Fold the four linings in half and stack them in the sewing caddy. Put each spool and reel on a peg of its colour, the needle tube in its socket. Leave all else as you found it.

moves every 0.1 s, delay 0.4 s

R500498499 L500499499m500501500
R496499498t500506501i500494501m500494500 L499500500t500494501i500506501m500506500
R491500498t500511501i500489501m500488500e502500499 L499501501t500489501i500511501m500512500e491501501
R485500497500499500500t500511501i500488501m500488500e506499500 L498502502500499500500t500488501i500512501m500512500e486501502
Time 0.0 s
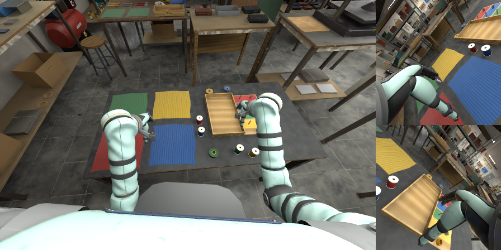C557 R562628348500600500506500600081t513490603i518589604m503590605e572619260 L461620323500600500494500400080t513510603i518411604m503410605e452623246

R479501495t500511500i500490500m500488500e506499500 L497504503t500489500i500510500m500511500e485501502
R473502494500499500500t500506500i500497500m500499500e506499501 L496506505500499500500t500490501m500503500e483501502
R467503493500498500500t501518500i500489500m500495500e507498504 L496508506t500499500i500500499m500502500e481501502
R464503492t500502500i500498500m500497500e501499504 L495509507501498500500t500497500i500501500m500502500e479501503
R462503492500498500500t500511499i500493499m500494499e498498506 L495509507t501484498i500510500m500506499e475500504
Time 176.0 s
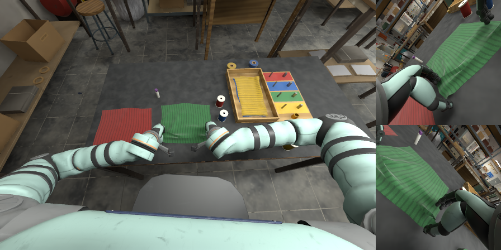C564 R522638308500600500503500600052t513506604i518570606m503572605e595583287 L472638305500600500497500400052t513494604i517429605m504429605e398601266

R500494500 L500494500
R500492500 L501492501
R500489501 L501489501
R500487502 L500487502
R500486503501500500500 L500486503e500496507
R501487504 L501486504
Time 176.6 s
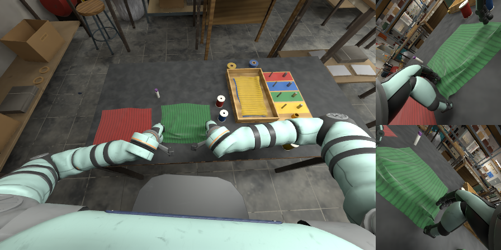C564 R522637308500600500503500600053t512506604i518572605m503572605e596583287 L472637305500600500497500400053t513494604i518428606m503428605e398601266

R501487505 L501487504
R500489504 L500490504
R500492503 L500492503
L500495502
R500497500
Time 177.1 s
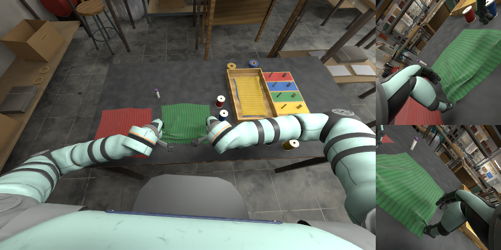C564 R522631310500600500503500600053t512506604i518572605m503572605e596580288 L472631307500600500497500400053t513494604i518428606m503428605e399600269

hold
hold
R500499499
Re500496502
hold
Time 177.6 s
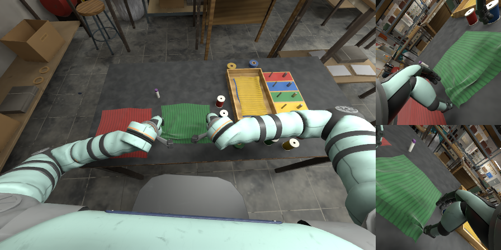C564 R522628312500600500503500600053t512506604i518572605m503572605e596578289 L472628309500600500497500400053t513494604i518428606m503428605e400600270

hold
R500501502 L500500503
R500503506500499500500 L500502508
R500505511 L501505513500499499500
R500507514500499500500 L501508517
R500509517500498500500 L501509521501499500500
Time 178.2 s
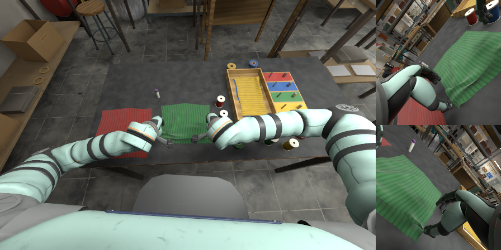C564 R522628312500600500503500600053t512506604i518572605m503572605e596577290 L472628309500600500497500400053t513494604i518428606m503428605e400600270

R500510518 L501510523501498500500e504495512
R499509517500499500500 L501509521500498500500
R499507514 L501507517
R500507507501499501500 L501507509
R501507501 L500507502
